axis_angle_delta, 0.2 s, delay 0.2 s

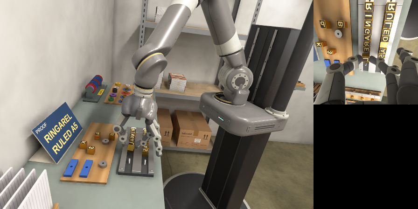R 536 93 68, 10 -4 -99, -93 35 -10, 16, tips 0 -21 175, 30 95 176, 0 18 177, -30 95 176. Base. Camera 726 636 463, -40 -83 -39, -91 38 13

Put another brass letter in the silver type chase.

position: 0.0 0.1 -1.2; rotation: 0.43 0.90 0.01 0.4; gripper: 0.2; thumb: 0.0 1.0 -0.4; index: 0.0 0.0 0.0; middle: 0.0 -1.7 -0.6; ring: 0.0 0.0 0.0
base: 0.0 0.0 0.0
